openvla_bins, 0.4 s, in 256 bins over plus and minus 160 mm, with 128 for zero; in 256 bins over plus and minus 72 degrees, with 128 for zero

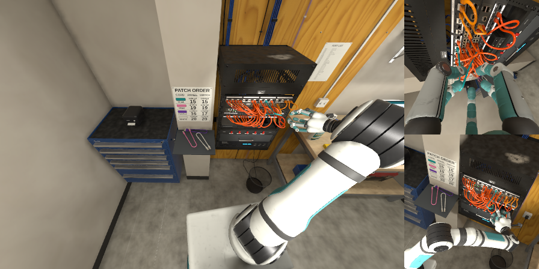R 499 -90 738, -45 -32 83, -55 84 2, 39, tips 0 -28 146, 26 -9 147, 16 22 147, -16 22 147, -26 -8 146. Base. Camera 1814, 0 -69 -73

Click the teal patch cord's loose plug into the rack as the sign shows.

123 125 142 128 126 131 62 128 128 128 128 128 128 128 128 128 128 128 128 128 128 128 128 128 128
